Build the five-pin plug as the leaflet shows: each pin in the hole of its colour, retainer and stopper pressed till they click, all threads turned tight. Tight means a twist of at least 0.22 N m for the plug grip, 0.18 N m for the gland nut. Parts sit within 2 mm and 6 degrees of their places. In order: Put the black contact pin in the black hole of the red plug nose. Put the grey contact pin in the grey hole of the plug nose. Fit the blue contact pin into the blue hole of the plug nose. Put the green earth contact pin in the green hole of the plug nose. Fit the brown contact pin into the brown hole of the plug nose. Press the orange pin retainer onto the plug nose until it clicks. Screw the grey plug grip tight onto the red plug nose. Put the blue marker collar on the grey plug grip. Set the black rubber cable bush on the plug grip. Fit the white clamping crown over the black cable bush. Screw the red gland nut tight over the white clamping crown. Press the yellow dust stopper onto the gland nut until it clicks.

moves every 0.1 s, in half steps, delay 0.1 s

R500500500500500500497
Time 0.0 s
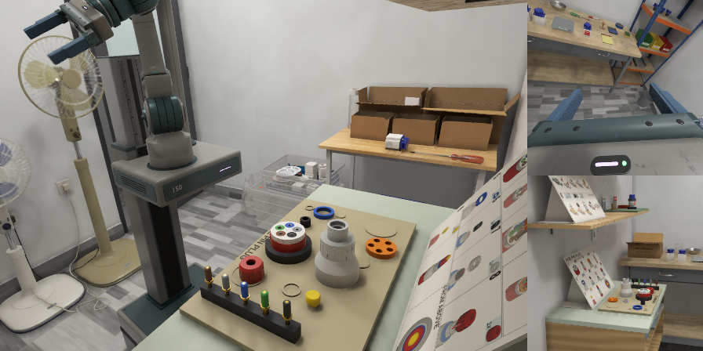C522 R388495423426542448433458562110e403457537

R511498491500500498500
R528494478500500496493
R551504462500502494500
R568526449499502492494
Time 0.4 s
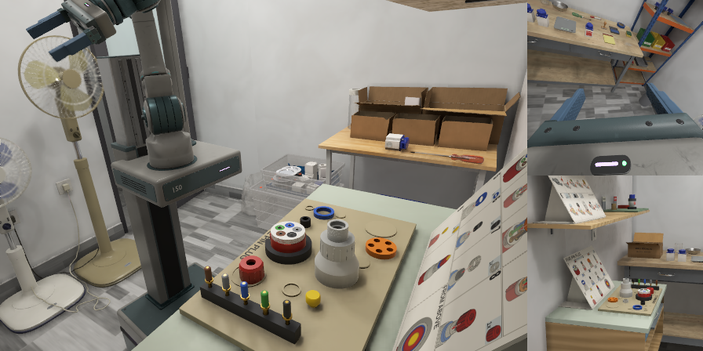C522 R392494421426543448433460562101e404456535

R578544440499500492500
R580550438499500492494
R580552440499500492500
R582552440497498490494
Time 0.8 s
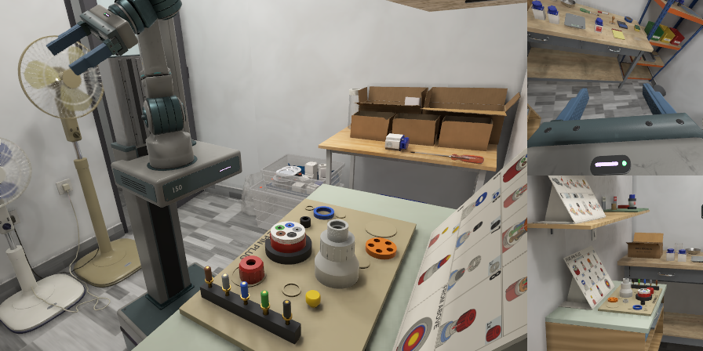C522 R407503409428547449431464563089e412452519

R582552438497496490500
R580550440497494490494
R580552440497492490500
R582552440497490490494
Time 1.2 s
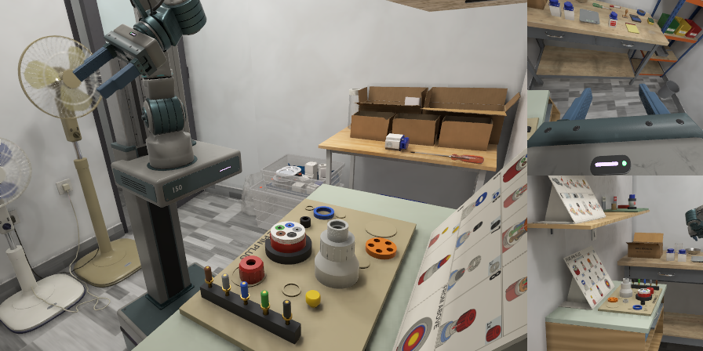C522 R424514396433551446427469562077e421451501

R582552438497488490500
R580550438497486490494
R580550440497482492500
R580550440497480492494
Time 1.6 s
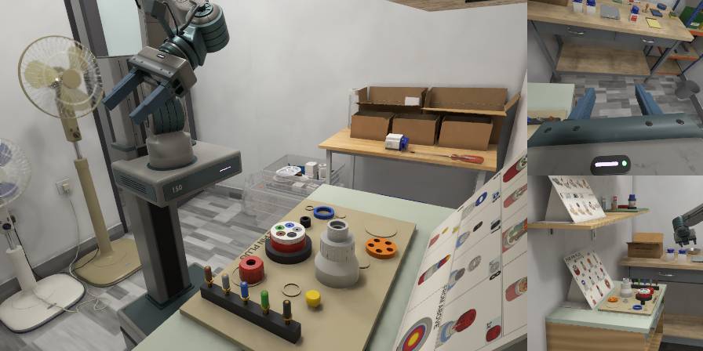C522 R440524383441554440421476556065e430454488

R582552440497478490500
R582552440499476490494
R580552440499472490500
R580550440497470490494
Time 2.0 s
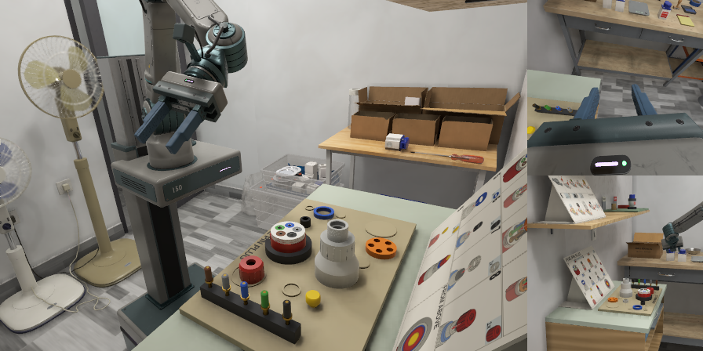C522 R457535371455557431412481543053e438459476

R580550440497468490500
R582550440499466490494
R580550440499464490500
R578550440499464490494
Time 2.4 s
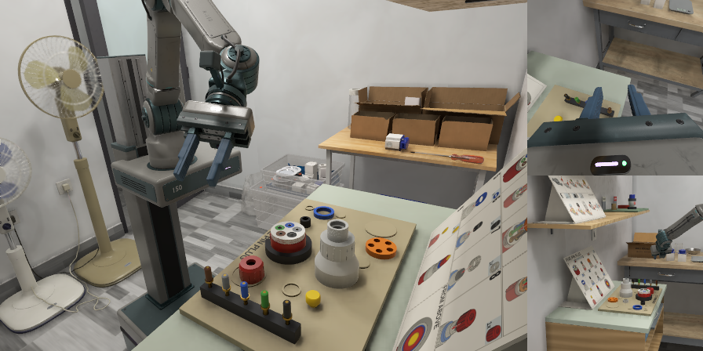C522 R471545360472558424404487525041e444465467

R576548440499462492500e514536449
R576548442499462492495e510538447
R574546444499462492500
R572546444501462492497
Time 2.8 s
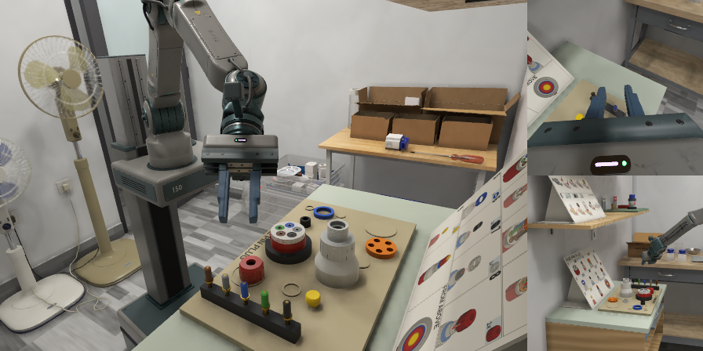C522 R487555347496559420400493500030e447472456

R564548451501464492500
R553548458501470492500
R534536471500480496500
R517518485
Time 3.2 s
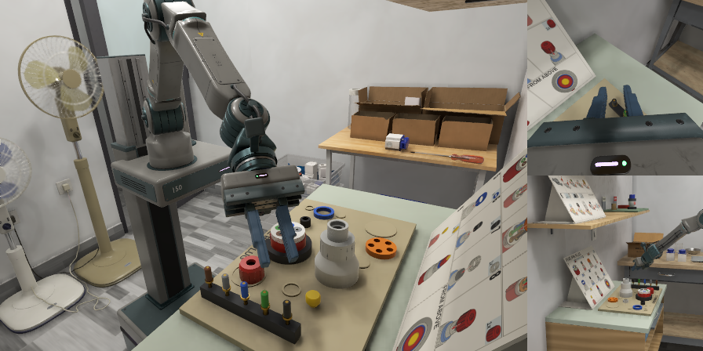C522 R501567336520560423403500475027e450482446

R504504496
R500500500500498498500
hold
R498500500500500500500
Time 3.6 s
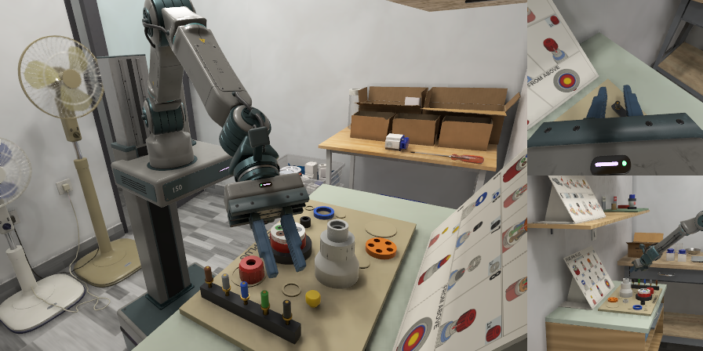C522 R502569335523560423404500472027e450485444

R500498500
hold
hold
R500504500
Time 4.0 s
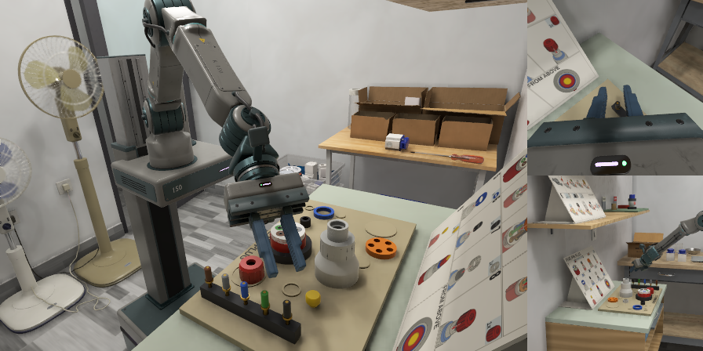C522 R502568335522560423404500472027e450484444

R500522498
R500540494
R500550494
R500546496
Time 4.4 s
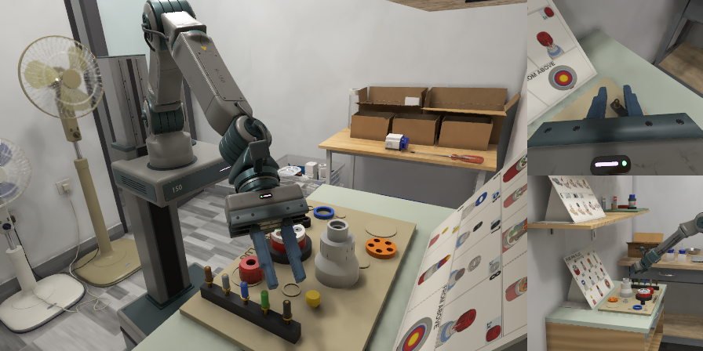C522 R502574335522560423404500472027e450487442

R500540500
R500530500
R502516502
R500506502
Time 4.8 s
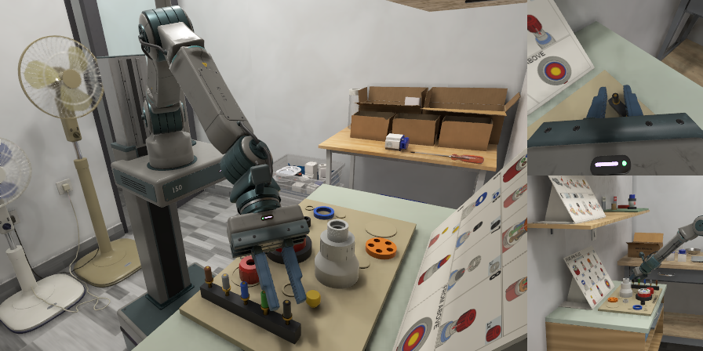C522 R502581334523560423404500472027e449491437

hold
R498500498500500500481
hold
hold
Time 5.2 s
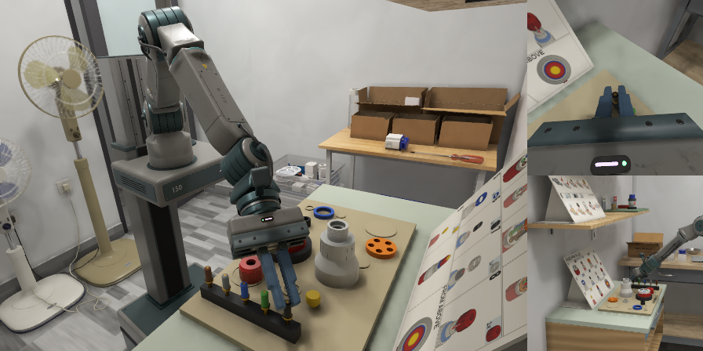C522 R502582334523559423404500472010e449492437

R500500500500500500497
R500500500500500500497
R500500500500500500497
R500500500500500500497
R500500500500500500497
R500500500500500500497
R500496500500500500497
R500476502500500500497
R500456506
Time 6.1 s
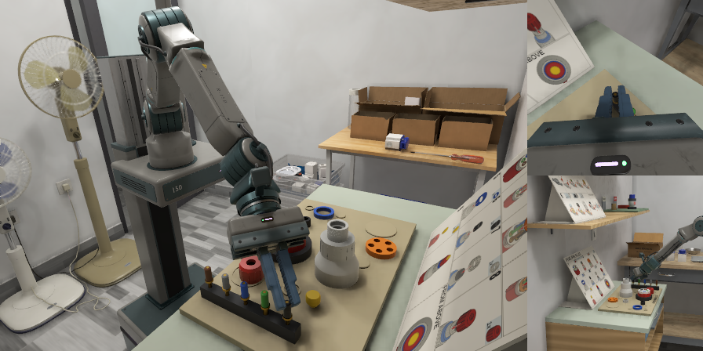C522 R502582334523560423404500472009e449492437

R504446530500496500500
R506450558500490500500
R508462582500486500500
R509476596500486500497
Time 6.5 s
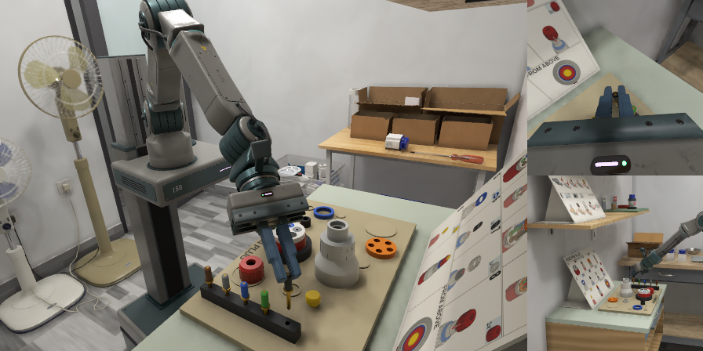C522 R503573338524560423405500470009e447484443

R514486603502484502497
R514488603502484502497
R512490603500484500497
R512494599500484500497
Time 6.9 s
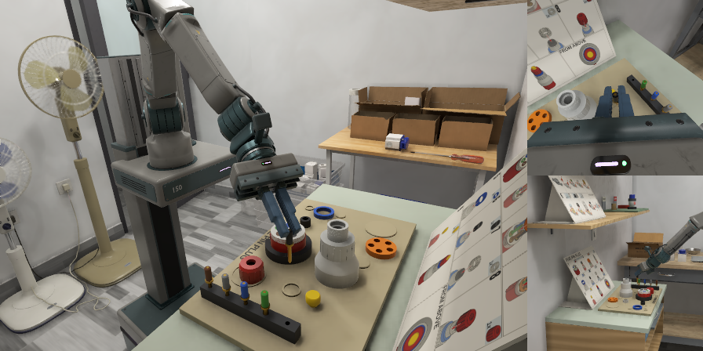C522 R506568360533560427409500459009e440474451

R511500587500486500497
R509506569500488500497
R505510542502492500497
R503510516502496500497
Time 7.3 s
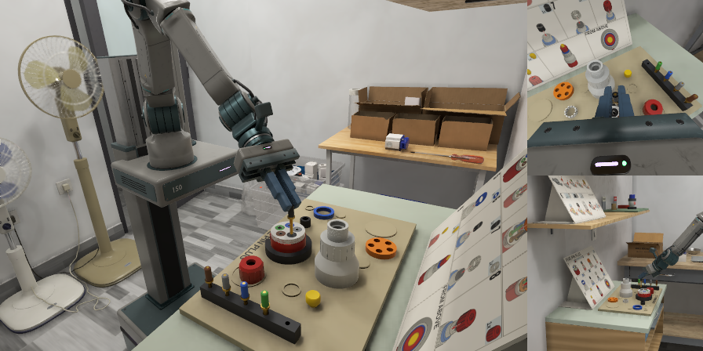C522 R508567378540559430413500450009e435469456

R500506502500500500497
R500502500500500500497
R500498500500500500497
R500498500500500500497
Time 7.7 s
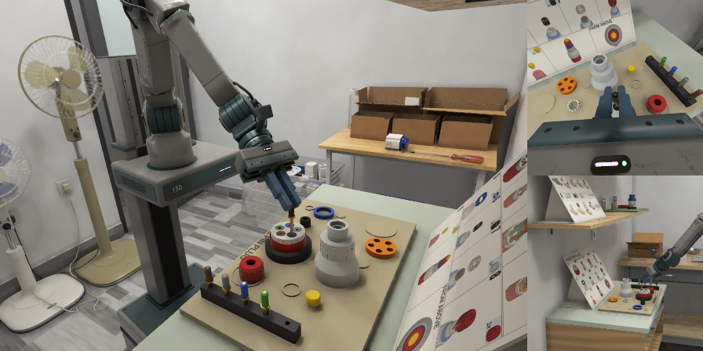C522 R508569380541560431414500449009e435469456

R500502500500500500497
R498508500502498500497
R498514498502498500497
R498524498502498500497
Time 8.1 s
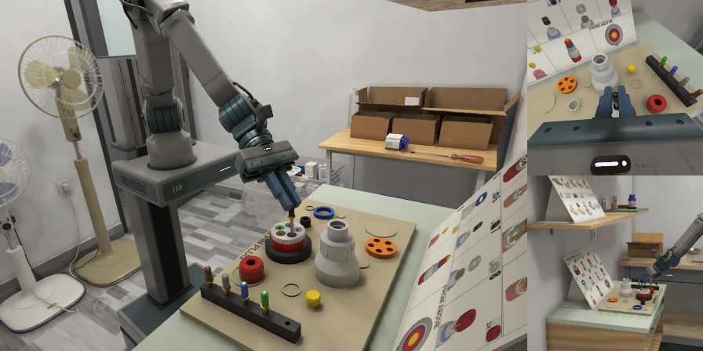C522 R508569381542560432414500448009e435469456

R500532500500500500497
R500540500500500500500
R502536500500500500497
R500524500500500500497
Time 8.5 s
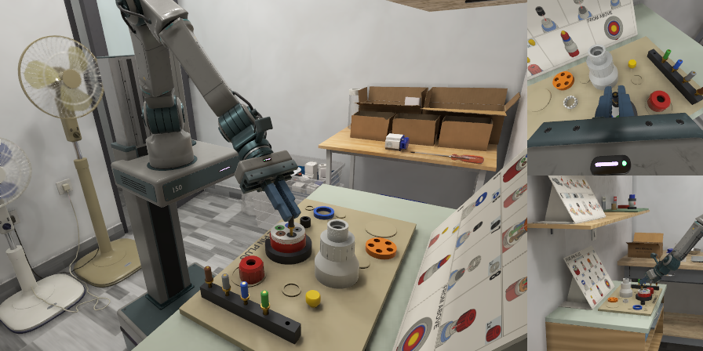C522 R508574381542560432415501448009e435472451

R500510500500500500497
R500502500500500500497
R500502500
hold
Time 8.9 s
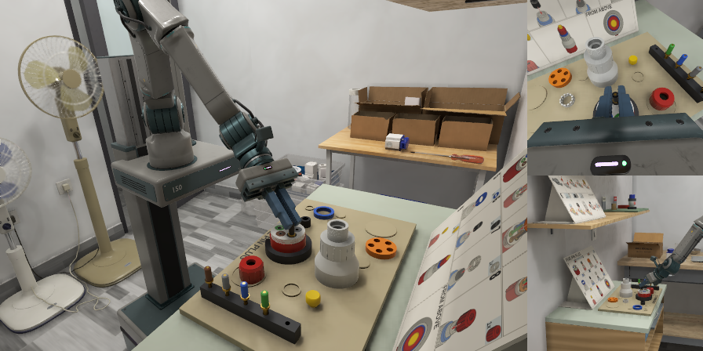C522 R508578380542560432415501448009e435474448

hold
R500502500500500500510
R500502500500500500507
R500500500
hold
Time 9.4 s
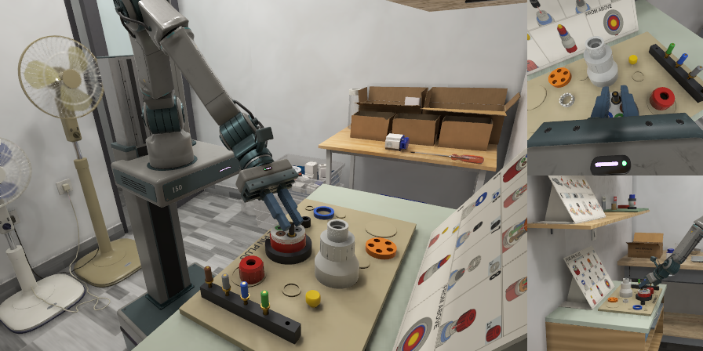C522 R508579380542560432415501448018e435475448

R498484498
R498460496
R483444481500504500500
R459450457502510502500
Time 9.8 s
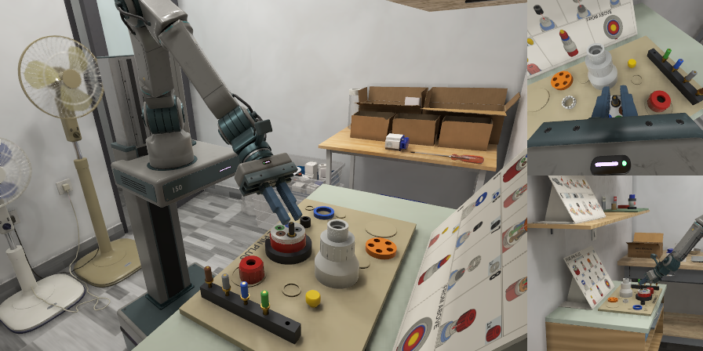C522 R508573380542560432415501448016e434472451

R437472431502516502505
R428498417502520502500
R423516414502522500503
R425522415502520500500
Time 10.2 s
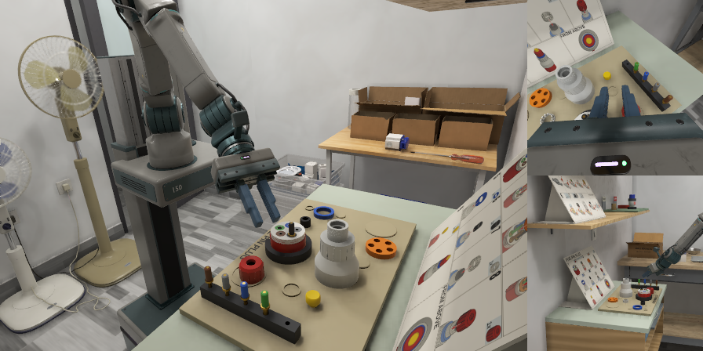C522 R495569366533562429409501458024e432470454

R430524423502518502500
R439528434502516502500
R460526455500512500500
R478518478
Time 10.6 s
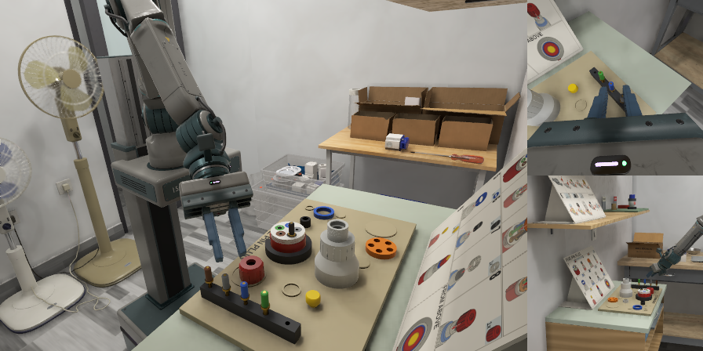C522 R483574352525563426405501469024e431475447

R494508494
hold
hold
hold
R502512500
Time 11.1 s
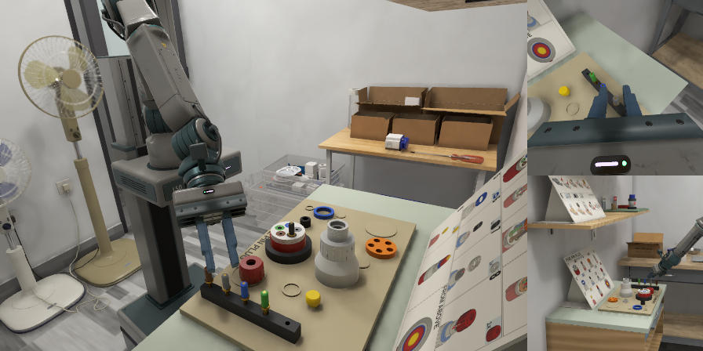C522 R480576350523563425404501471024e430477444

R502526498
R502530498
R502520500
R500508502
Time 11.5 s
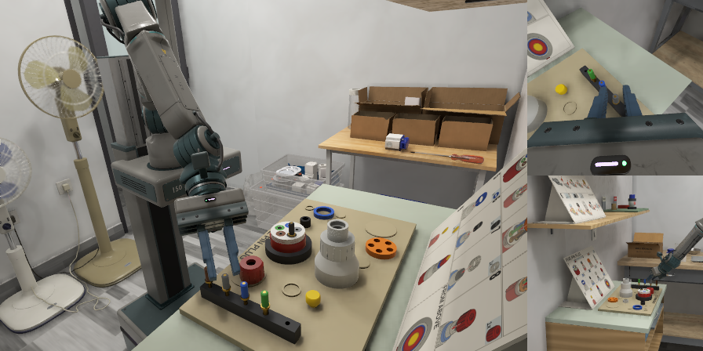C522 R480580349523563425404501471024e429479442

hold
hold
R502500500500500500483
hold
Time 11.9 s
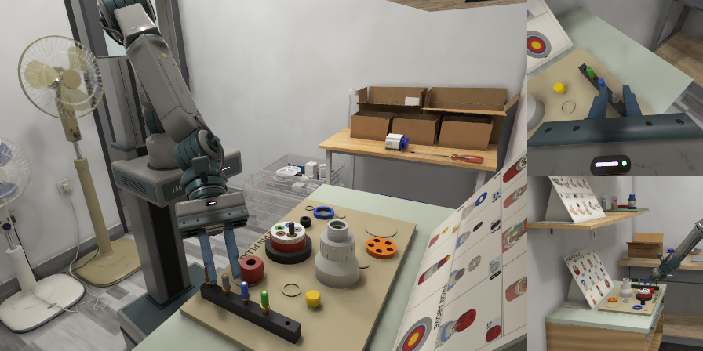C522 R480582349523563425404501471024e429480441

hold
hold
R500500500502500500497
hold
R500500500500500500497
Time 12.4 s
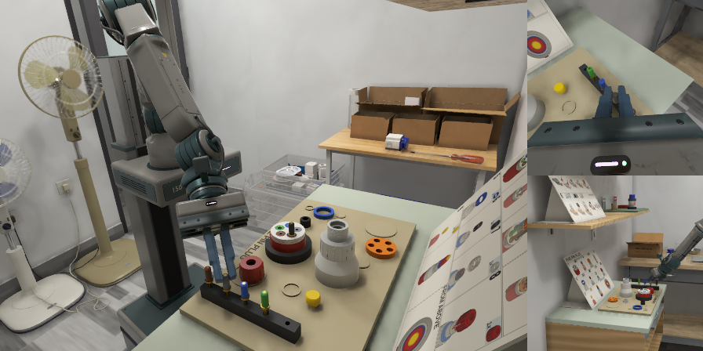C522 R480582349523563426404501471009e429480441

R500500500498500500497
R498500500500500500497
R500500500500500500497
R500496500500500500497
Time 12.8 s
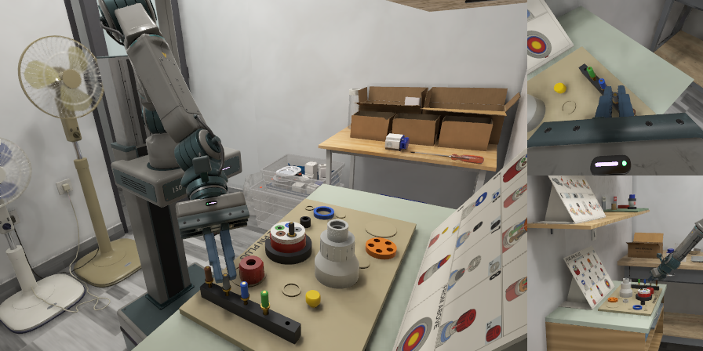C522 R480582349523563425404501471009e429480441

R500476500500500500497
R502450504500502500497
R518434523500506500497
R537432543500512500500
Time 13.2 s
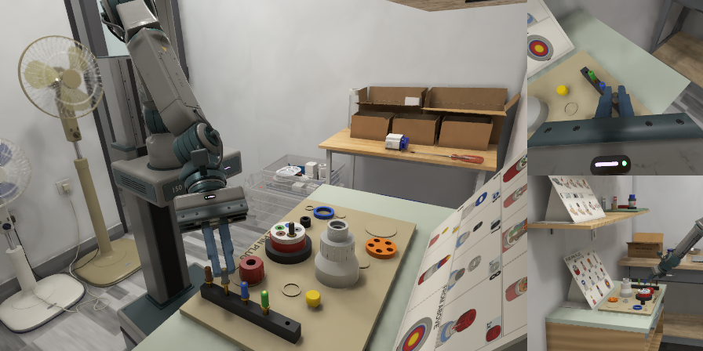C522 R480577349523563426404501472010e430477444

R553440562500516500500e556458574
R560448572500520500500e549466570
R560454576500522500500e541474561
R564456579500522500500
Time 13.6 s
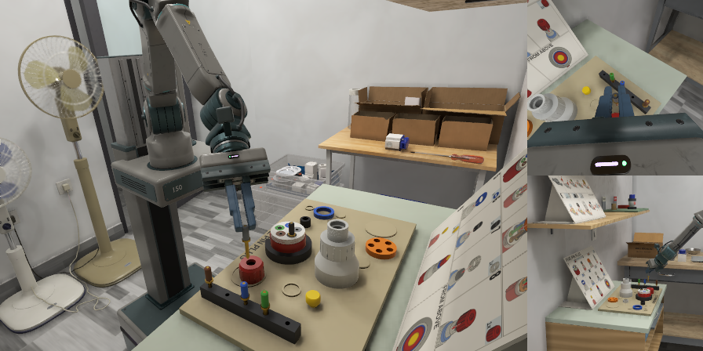C522 R490564360515563423402501482009e441469458

R564460579500522502497
R564470577500520502497
R557500568500518500497
R546532555500516500497
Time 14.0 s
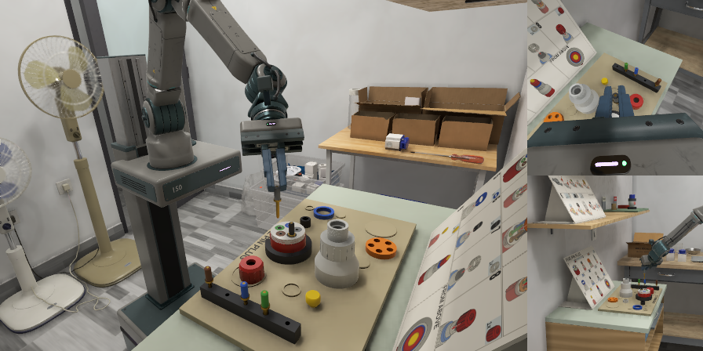C522 R503556376503563422400500496009e448466468

R529558534500510500497
R515564515500504500497
R504546504500502500497
R500522500500500500497
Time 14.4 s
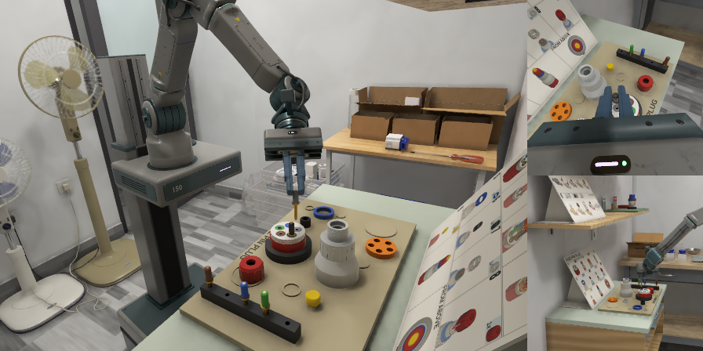C522 R510564384497562422400500504009e456470466

R500506500500500500497
R498500500502500498497
R500500500502500498497
R500498500500500500497
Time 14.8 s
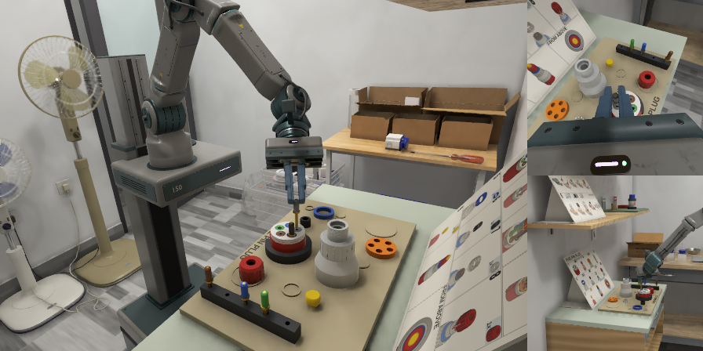C522 R510568385497563422400500504009e457471465

R500500500500500500497
R500500500500500500497
R500506498502500500497
R500514498504498500497
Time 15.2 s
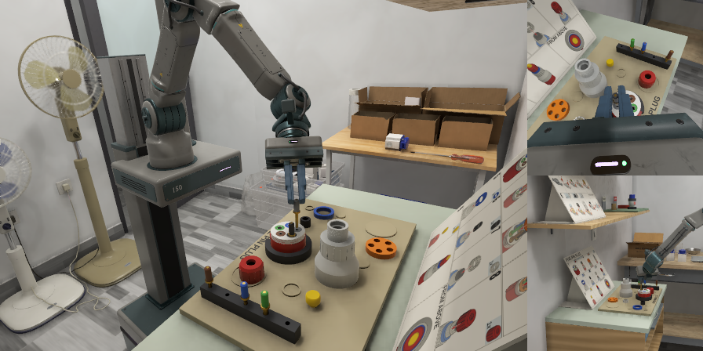C522 R510569385497563422400500504009e457471465

R500526498504498500497
R500534500502500500497
R500538500500500500497
R500536500500500500500
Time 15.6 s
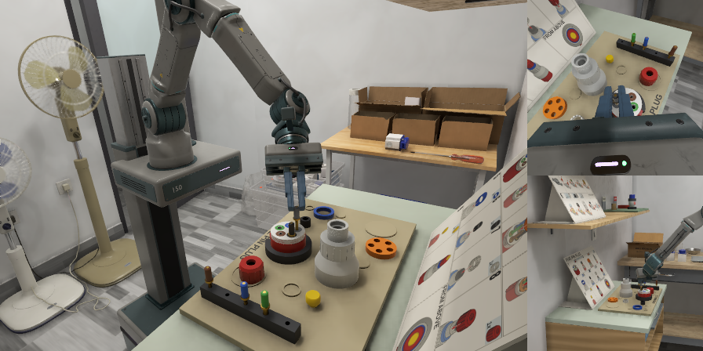C522 R510573384497565424400500504009e458473464

R500524500500500500497
R500512500500500500497
hold
hold
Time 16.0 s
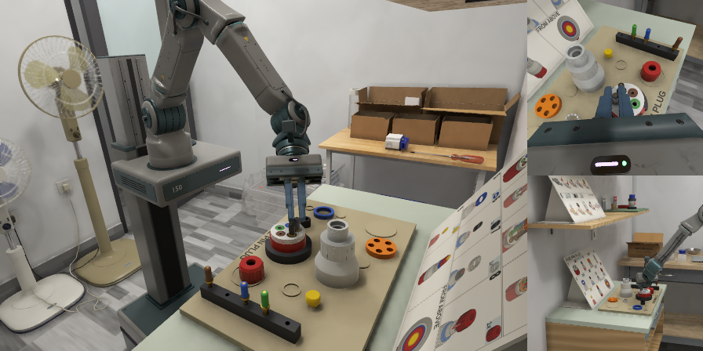C522 R510578384497564423400500504009e461475462

R500504500502500500507
hold
hold
hold
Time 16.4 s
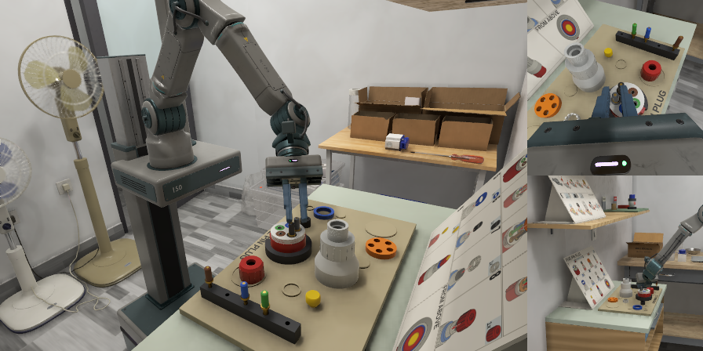C522 R510579384497565424400500504016e461475462

R500486498
R498466494498498500500
R486458477498492500503
R470468452498484500500e459484491
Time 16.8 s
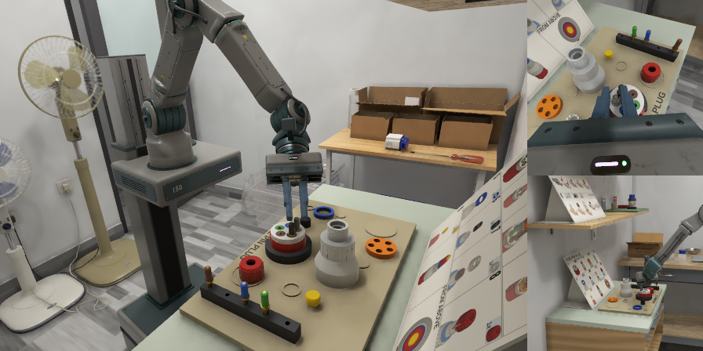C522 R510576384498564424400500503016e459474463

R458484427498478500500
R456498417498474500500
R456502417498472500503
R453506415498472500500
